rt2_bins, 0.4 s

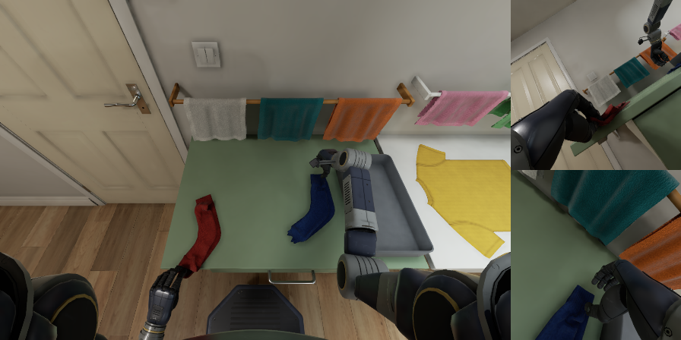R 579 -262 878, 0 0 -100, 100 5 0, 37, tips 15 21 124, 21 73 125, 4 73 125, -13 73 122, -28 76 109. L 216 236 808, 85 -20 -48, -47 11 -88, 0, tips 8 -48 120, 20 -53 125, 4 -59 126, -13 -49 122, -28 -51 109. Base. Head 0 55. Camera 104 0 1560, 57 0 -82, 0 -100 0

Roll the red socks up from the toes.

0 128 128 128 128 128 128 156 128 128 128 128 128 128 128 128 128 128 128 128 128 128 128 130 127 135 137 160 123 255 128 128 128 128 128 128 128 128 128 128 128 128 128 128 128 128 128 128 128 128
